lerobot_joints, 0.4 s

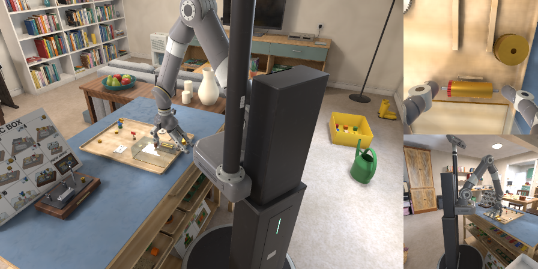R joints -16 30 4 127 -11 27 162, 456 141 828, 0 1 -100, -83 -56 0, 95, tips 0 -61 176, 30 124 158, 0 58 178, -30 124 158. Torso joints 746. Base. Camera -539 561 1566, 72 -45 -54, -53 -85 0
{"j1.pos": -16.1, "j2.pos": 29.6, "j3.pos": 3.7, "j4.pos": 126.8, "j5.pos": -10.8, "j6.pos": 27.3, "j7.pos": 161.6, "grip.pos": 62, "thumb_x.pos": 0.0, "thumb_y.pos": -60.6, "thumb_z.pos": 175.9, "index_x.pos": 30.3, "index_y.pos": 123.7, "index_z.pos": 157.9, "middle_x.pos": 0.0, "middle_y.pos": 57.6, "middle_z.pos": 178.0, "ring_x.pos": -30.3, "ring_y.pos": 123.7, "ring_z.pos": 157.9, "t1.pos": 746.2, "forward.pos": 0.0, "left.pos": 0.0, "turn_left.pos": 0.0}

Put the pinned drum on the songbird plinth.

{"j1.pos": -18.6, "j2.pos": 30.0, "j3.pos": 1.2, "j4.pos": 126.8, "j5.pos": -8.7, "j6.pos": 26.5, "j7.pos": 160.4, "grip.pos": 63, "thumb_x.pos": 0.0, "thumb_y.pos": -60.9, "thumb_z.pos": 175.9, "index_x.pos": 30.3, "index_y.pos": 125.3, "index_z.pos": 157.0, "middle_x.pos": 0.0, "middle_y.pos": 58.0, "middle_z.pos": 178.0, "ring_x.pos": -30.3, "ring_y.pos": 125.3, "ring_z.pos": 157.0, "t1.pos": 746.3, "forward.pos": 0.0, "left.pos": 0.0, "turn_left.pos": 0.0}
